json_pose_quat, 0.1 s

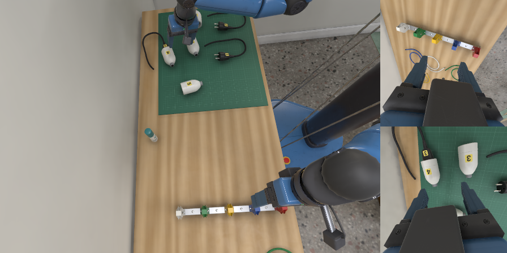R 614 -249 129, 21 -16 -96, -96 -21 -18, 72. L 426 348 210, 31 13 -94, -95 3 -31, 66. Base. Camera 572 339 752, 5 -35 -93, -99 9 -9
{"right": {"position": [0.614, -0.249, 0.129], "rotation": [0.006, -0.767, 0.627, -0.135], "gripper": 0.072}, "left": {"position": [0.426, 0.348, 0.210], "rotation": [0.158, -0.695, 0.699, -0.062], "gripper": 0.066}, "base": [0.000, 0.000, 0.000]}

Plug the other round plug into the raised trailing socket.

{"done": true}
